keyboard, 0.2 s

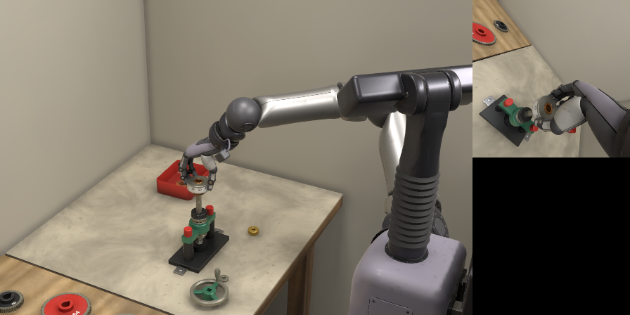R -70 817 1375, 0 100 1, -89 0 46, 41, tips 14 14 105, 17 67 105, 4 67 105, -10 61 102. Base. Camera 1848, 1 48 88, 100 -1 0

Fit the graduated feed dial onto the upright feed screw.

> a1 f20 x15
